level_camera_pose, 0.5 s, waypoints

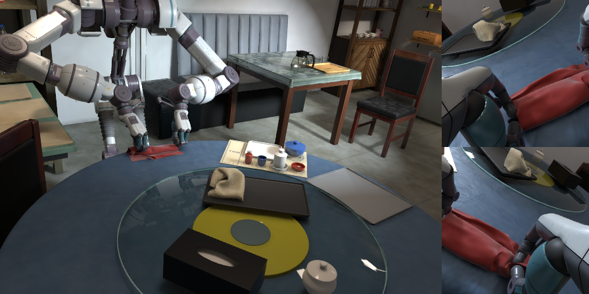R -286 776 1521, 8 99 6, 55 0 -83, 0, tips 24 48 134, 27 68 136, 9 56 79. L -132 785 1614, -13 99 -8, -52 1 86, 0, tips 24 -42 134, 28 -70 134, 9 -55 79. Base. Camera 794, 4 43 90, 100 -9 0
R428694630508599506555500417000t500500500i500500500m500500500 L467696653487599492448501586000t500500500i500500500m500500500 B500500500

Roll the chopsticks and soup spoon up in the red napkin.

R428694630508599506555501417010t500488499i499511499m500500510 L467696654487599492448501586012t500508501i498489501m500502512
